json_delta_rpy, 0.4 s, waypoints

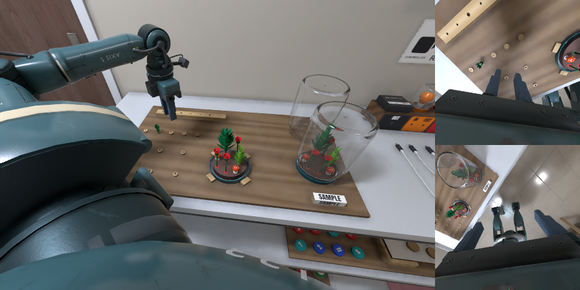R 408 -85 1274, 0 0 -100, 0 -100 0, 110. L 316 524 952, 0 0 -100, -9 -100 0, 29. Base. Head 47 44. Camera 86 60 1294, 49 52 -70, 73 -69 0

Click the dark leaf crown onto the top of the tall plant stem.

{"right": {"position": {"x": 0.0, "y": 0.0, "z": -0.3}}, "left": {"position": {"x": -22.3, "y": 86.2, "z": -59.0}, "rotation": {"roll": 0.3, "pitch": -0.1, "yaw": 0.0}}, "base": {"forward": 0.1, "left": -0.1, "turn_left": 0.0}}
